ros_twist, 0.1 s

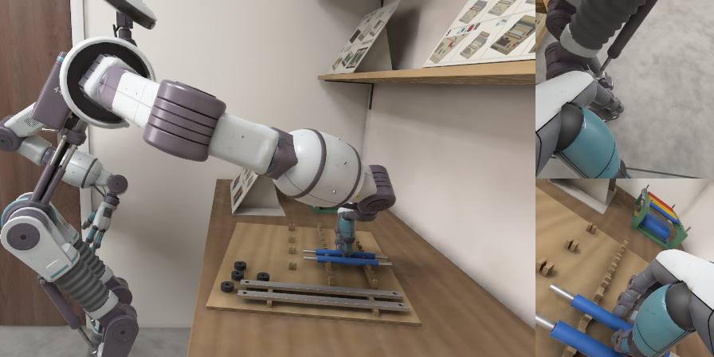R 617 -548 862, 6 10 -99, 46 88 12, 15, tips 21 40 153, 34 75 155, 9 75 155. L -4 355 619, -53 33 -78, -1 92 40, 119, tips 21 14 152, 30 -130 154, 6 -130 154. Base. Camera -14 -1360 1280, 42 88 -23, 91 -42 6

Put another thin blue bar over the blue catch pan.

right_twist: {linear: {x: 0.000, y: 0.000, z: 0.000}, angular: {x: 0.00, y: 0.00, z: 0.00}}
right_gripper: {position: 0.000}
right_thumb: {thumb_x: 0.009, thumb_y: -0.009, thumb_z: -0.008}
right_index: {index_x: -0.009, index_y: 0.021, index_z: -0.008}
right_middle: {middle_x: 0.000, middle_y: 0.015, middle_z: -0.008}
left_twist: {linear: {x: 0.000, y: 0.000, z: 0.000}, angular: {x: 0.00, y: 0.00, z: 0.00}}
left_gripper: {position: 0.119}
left_thumb: {thumb_x: 0.000, thumb_y: 0.000, thumb_z: 0.000}
left_index: {index_x: 0.000, index_y: 0.000, index_z: 0.000}
left_middle: {middle_x: 0.000, middle_y: 0.000, middle_z: 0.000}
cmd_vel: {linear: {x: 0.000, y: 0.000}, angular: {z: 0.00}}
